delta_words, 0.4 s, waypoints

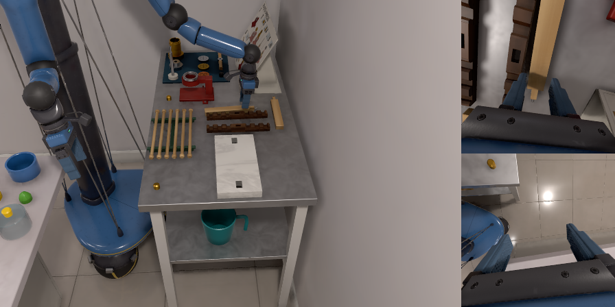R -433 780 814, 25 95 -17, 16 -21 -96, 94. L 68 944 1379, -9 100 -2, -14 1 99, 40. Base. Camera 989, 1 67 74, 100 -1 0

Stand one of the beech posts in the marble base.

R right 0 L left 3 down 29 tipaway 0 B500500500
